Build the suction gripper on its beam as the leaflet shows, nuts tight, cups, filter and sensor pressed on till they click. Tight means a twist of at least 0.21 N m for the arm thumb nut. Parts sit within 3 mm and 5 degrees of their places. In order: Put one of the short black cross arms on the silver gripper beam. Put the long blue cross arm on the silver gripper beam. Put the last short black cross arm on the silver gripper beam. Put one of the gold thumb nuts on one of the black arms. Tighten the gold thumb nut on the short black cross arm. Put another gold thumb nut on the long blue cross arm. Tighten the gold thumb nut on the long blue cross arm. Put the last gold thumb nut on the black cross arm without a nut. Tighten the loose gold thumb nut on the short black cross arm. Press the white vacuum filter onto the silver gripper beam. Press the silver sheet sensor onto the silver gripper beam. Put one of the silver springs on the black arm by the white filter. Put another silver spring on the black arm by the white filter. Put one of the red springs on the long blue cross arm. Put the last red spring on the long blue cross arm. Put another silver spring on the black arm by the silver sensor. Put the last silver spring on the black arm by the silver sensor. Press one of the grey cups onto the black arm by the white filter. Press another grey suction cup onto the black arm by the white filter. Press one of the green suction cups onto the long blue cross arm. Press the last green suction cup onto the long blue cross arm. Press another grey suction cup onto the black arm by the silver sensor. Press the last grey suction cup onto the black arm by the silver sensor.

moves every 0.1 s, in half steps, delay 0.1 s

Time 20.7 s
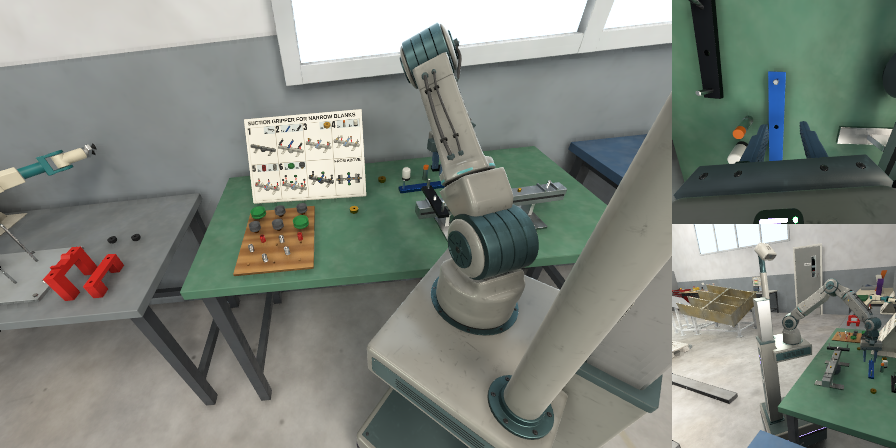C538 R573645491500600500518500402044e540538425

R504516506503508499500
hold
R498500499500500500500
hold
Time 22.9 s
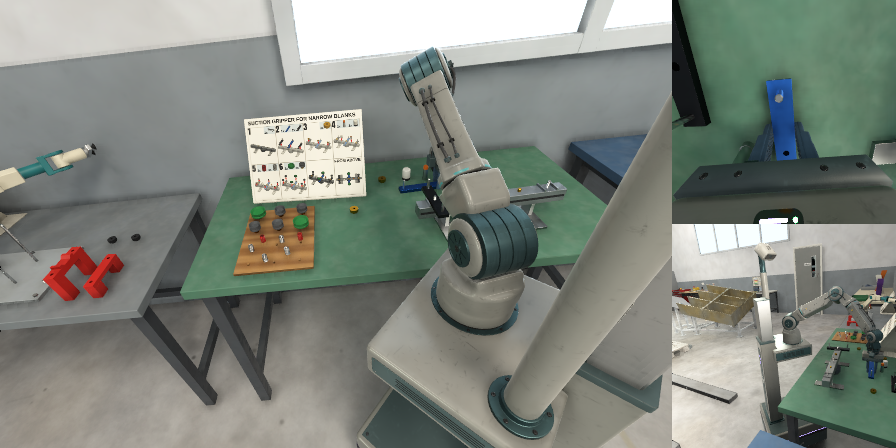C538 R575660493500600500510500400029e541548432

R501462498500498500500
R504438496502488501500
R512424495500476500500
R521418490500464500500
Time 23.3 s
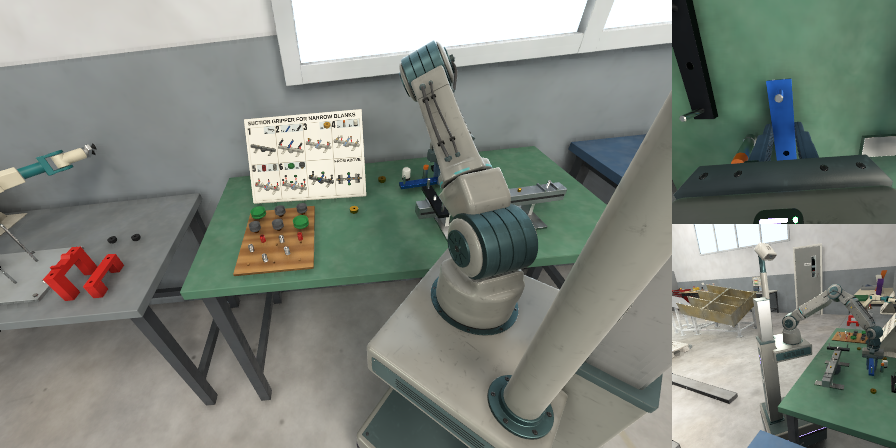C538 R575653493500600500514500401029e541544429

R529422483500454500500
R535430475499450502500
R538438470499448502500
R541448462500446500500
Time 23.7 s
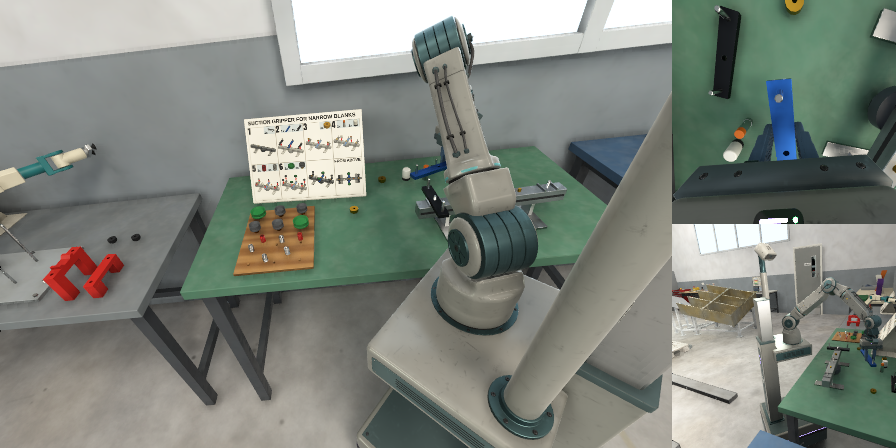C538 R581637490500600500544500410029e547533422

R542454456500444500500
R539462448498442499500
R535468439498440499500
R527474428500438500500
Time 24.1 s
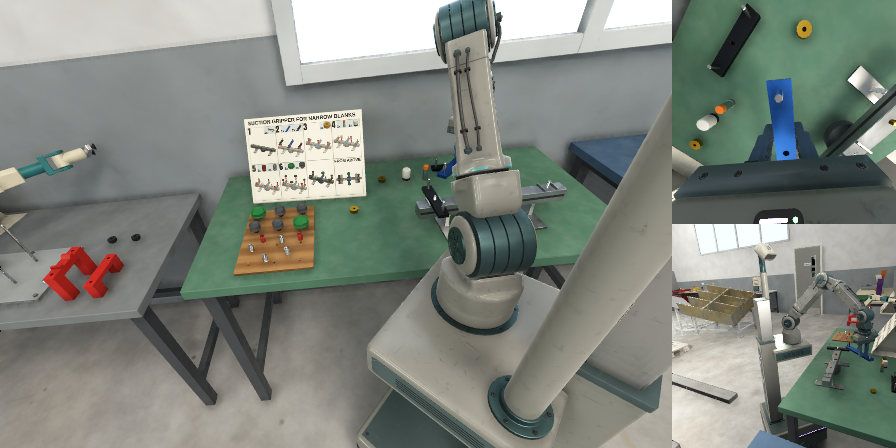C538 R589628482500600501574501432029e554524413

R520478420500438500500
R505486413498438499500
R494494414498442499500
R487508424497454501500
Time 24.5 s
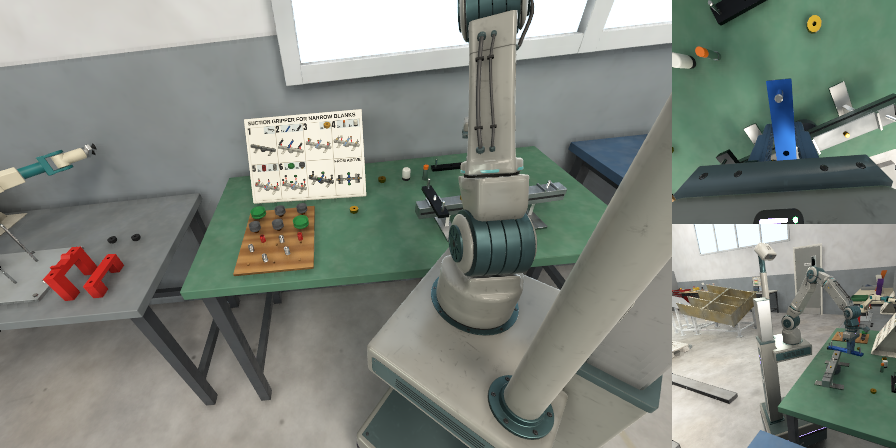C538 R594623464500600501598500479029e559514400

R487522442497464501500
R490530466498476499500
R494528486500486500500
R497518496
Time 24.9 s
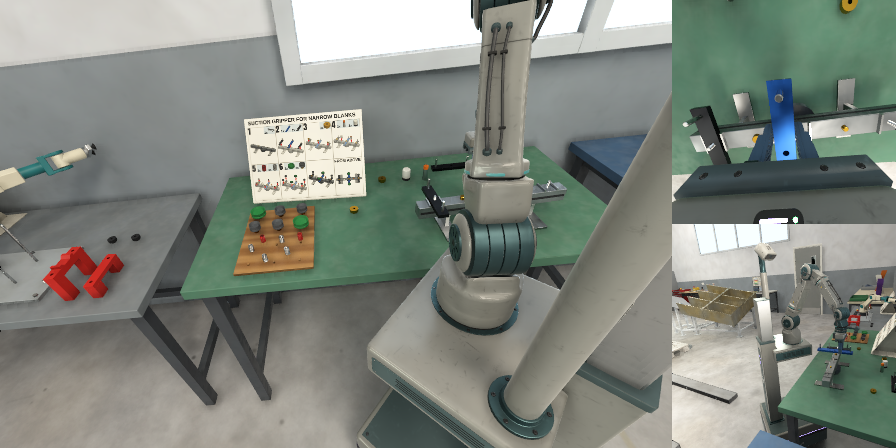C538 R591626451500600500600500506029e560510392

hold
hold
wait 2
R503498499
R507498499
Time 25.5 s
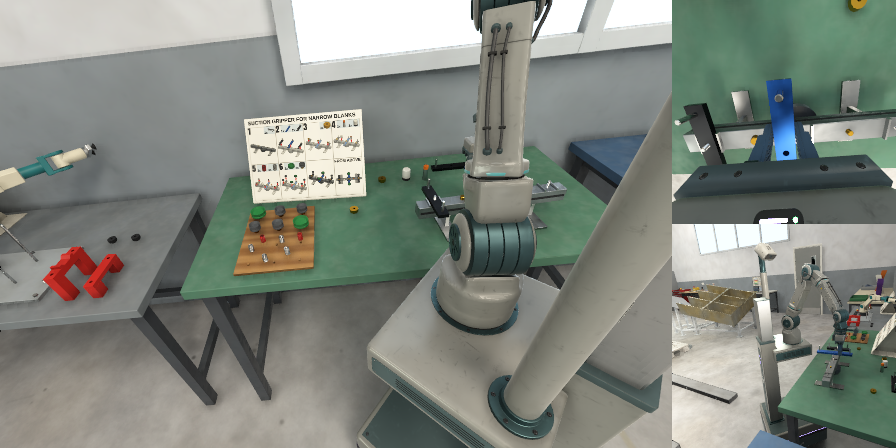C538 R591629450500600501600500510029e560510393

R511498501
R513500502
R511500501
R511498501
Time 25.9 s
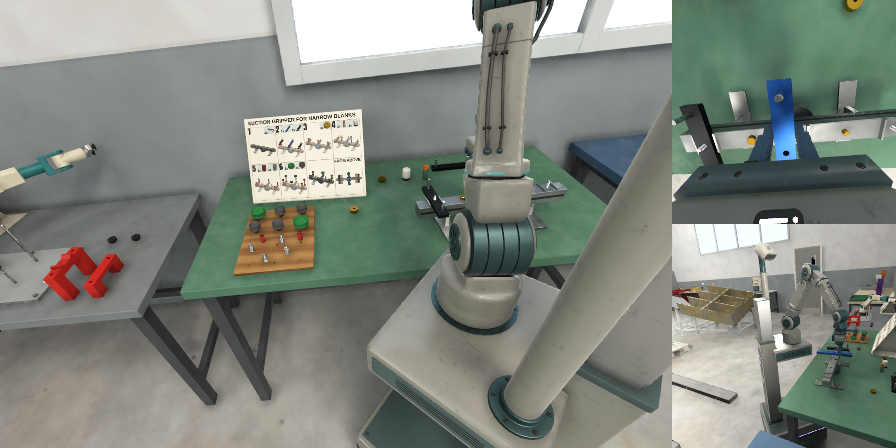C538 R593629451500600501600500509029e561511394

R511498501
R511500501
R511500501
R513500502
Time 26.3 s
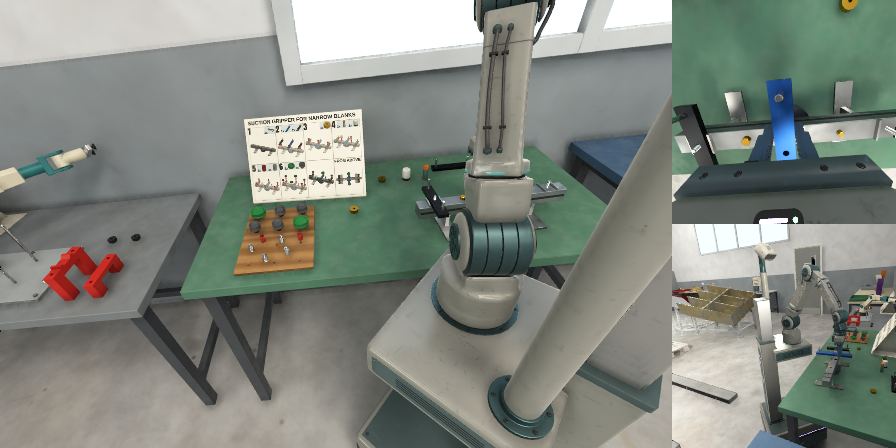C538 R595630451500600501600500510029e562511395

R513500502
R511500501
R506502501
R502506501498500499500
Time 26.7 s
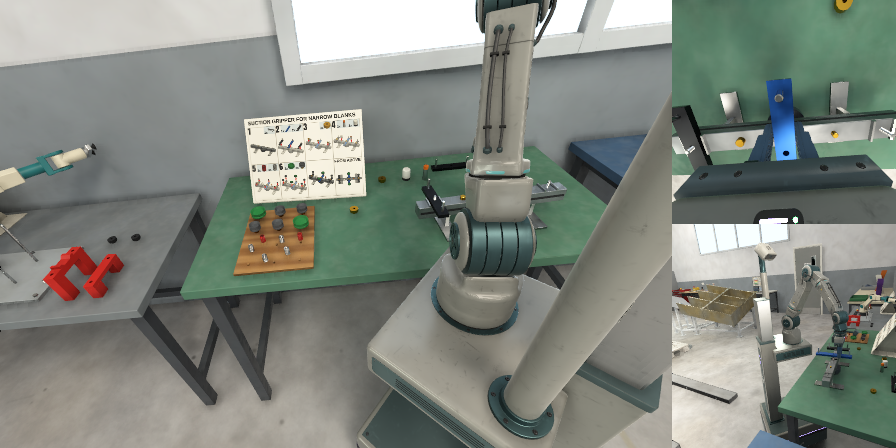C538 R598630451500600501600500509029e563512396

R500510500
R500510500
R501510498
R500510500
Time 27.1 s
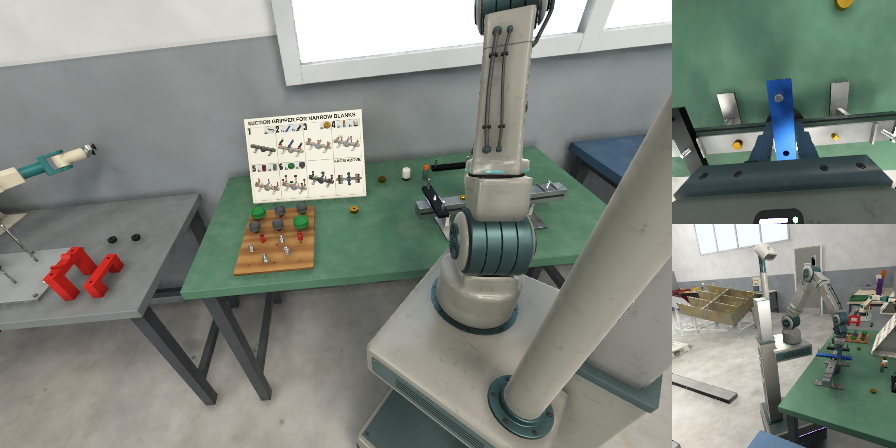C538 R598632451500600500600500510029e564513397

R500510500
R500510500
R500510500
R500510500
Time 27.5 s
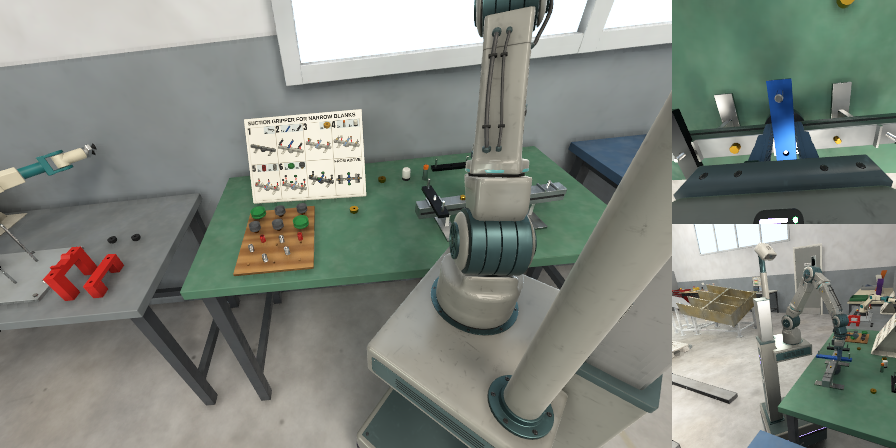C538 R598634451500600500600500509029e564514399

R498510499
R498510499
R500510500
R500510500
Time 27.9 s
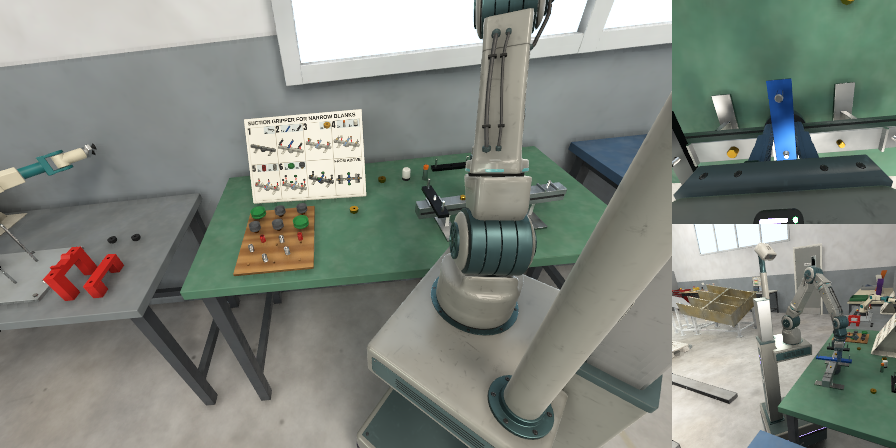C538 R598637451500600500600500509029e565515400

R501510498
R500498500
hold
hold
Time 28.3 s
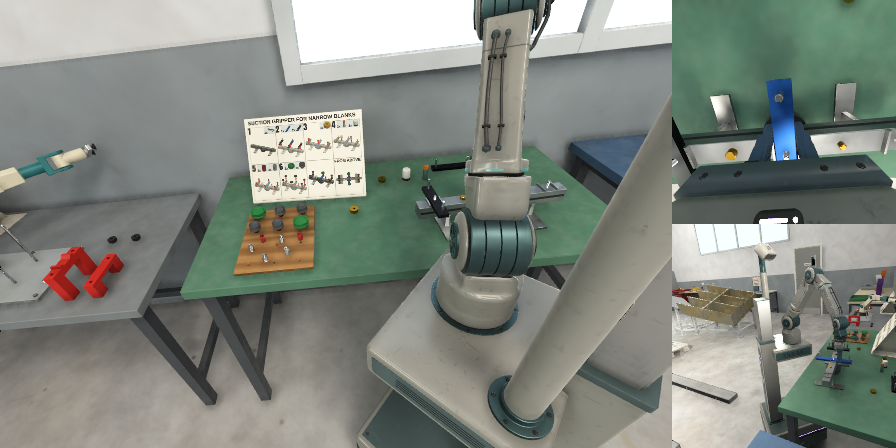C538 R598638451500600500600500509029e565515401

hold
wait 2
R501500498500500500515
hold
hold
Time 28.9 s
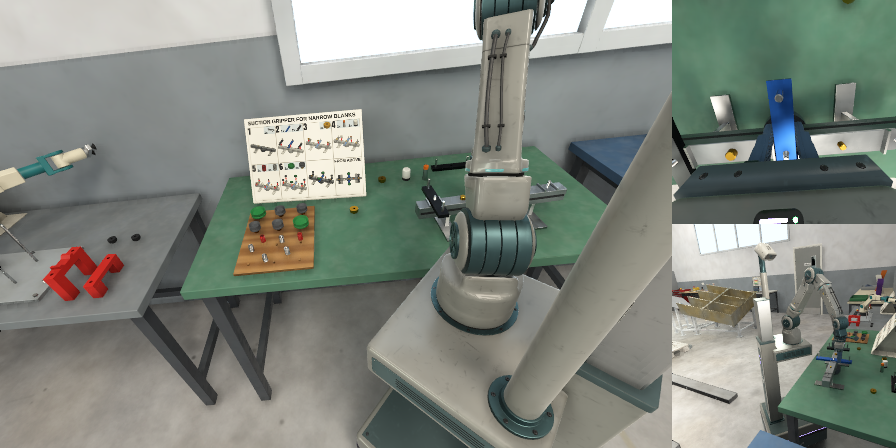C538 R598638451500600500600500509041e565515401

hold
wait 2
R498482499
R499462502500498500500
R498444513500494500500
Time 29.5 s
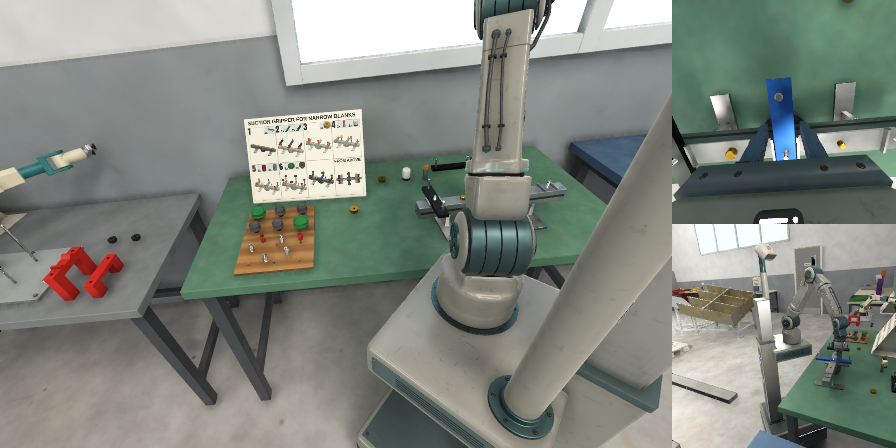C538 R598637451500600500600500509044e565514400

R496438527500488500500
R490452555500476500500
R486472582500464500500
R483494601500452500500
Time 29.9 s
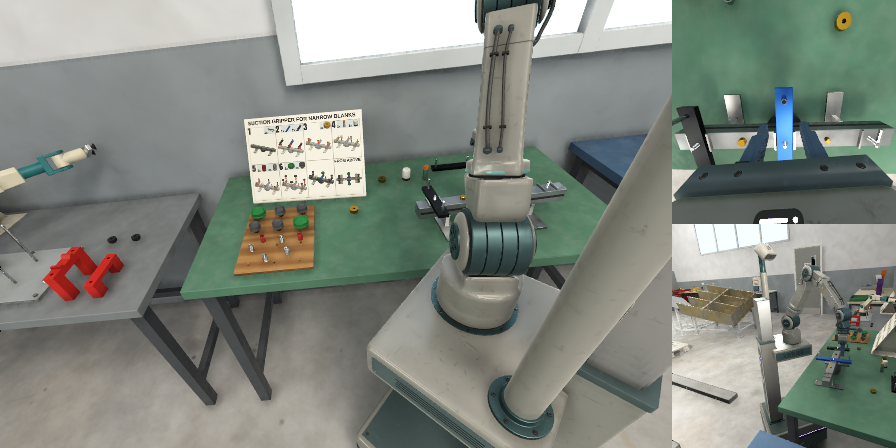C538 R598626456500600500599500516044e563512397

R484506604500444500500
R485512602500440500500
R485516602500438500500
R484522599500436500500
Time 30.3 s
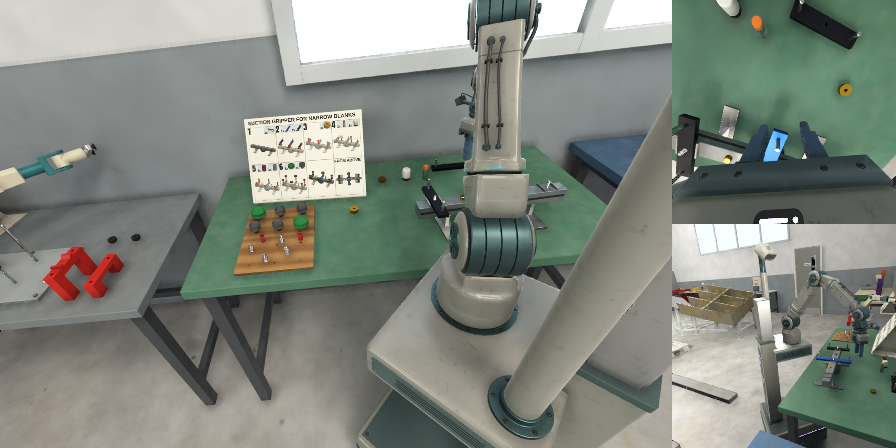C538 R594625480500600500583500556044e565521409

R485524597502436501500
R485528597503436499500
R485534597503438499500
R484544595500442500500
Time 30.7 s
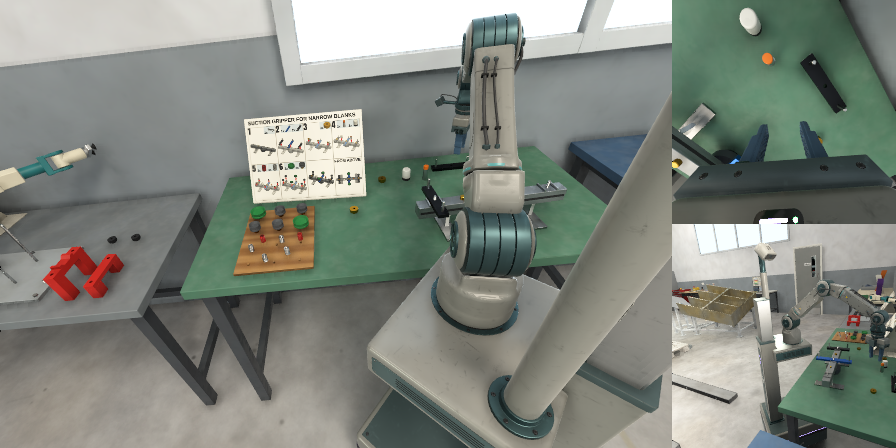C538 R590630501500600500547500588044e569536423

R487550589500446500500
R488558572503454499500
R491558554503466499500
R494550530502478501500
